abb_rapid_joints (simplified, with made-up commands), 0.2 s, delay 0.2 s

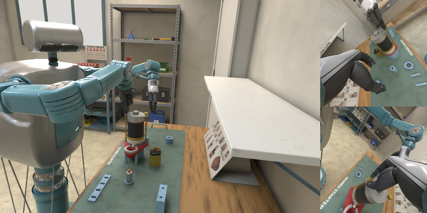R joints 107 26 -80 107 104 -64 -8, 418 23 1034, 0 0 -100, 1 100 0, 3, tips 15 33 124, 16 60 126, 7 44 74. L joints 96 58 -71 104 106 -72 -25, 500 206 1008, 0 0 -100, -34 94 0, 71, tips 16 -4 124, 24 -90 125, 7 -90 125. Torso joints 239. Base. Camera 689 -817 1327, -13 95 -30, 99 15 4
T_ROB_R: MoveAbsJ [106.8,26.3,-79.6,107.1,104.2,-63.8,-7.8], v10, fine, tool0;
T_ROB_R: g_MoveTo 3.4;
T_ROB_R: Set_thumb [15.1,33.3,124.4];
T_ROB_R: Set_index [15.6,59.7,125.7];
T_ROB_R: Set_middle [6.7,43.5,74.1];
T_ROB_L: MoveAbsJ [95.9,57.8,-71.0,103.7,106.2,-71.5,-24.9], v10, fine, tool0;
T_ROB_L: g_MoveTo 71.3;
T_ROB_L: Set_thumb [15.5,-3.6,124.4];
T_ROB_L: Set_index [23.6,-89.5,125.5];
T_ROB_L: Set_middle [6.6,-90.1,125.4];
Set_torso [239.0];
Set_base [0.0,0.0,0.0];

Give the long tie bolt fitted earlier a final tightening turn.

T_ROB_R: MoveAbsJ [110.0,27.8,-82.5,112.7,95.8,-61.2,11.3], v150, fine, tool0;
T_ROB_R: g_MoveTo 0.0;
T_ROB_R: Set_thumb [18.1,61.7,111.3];
T_ROB_R: Set_index [20.7,31.8,111.6];
T_ROB_R: Set_middle [6.7,43.7,69.4];
T_ROB_L: MoveAbsJ [95.9,57.8,-71.0,103.8,106.2,-71.5,-24.9], v10, fine, tool0;
T_ROB_L: Set_thumb [15.4,-3.7,124.4];
T_ROB_L: Set_index [23.4,-89.1,125.5];
T_ROB_L: Set_middle [6.5,-90.9,125.5];
Set_base [0.0,-0.1,0.0];
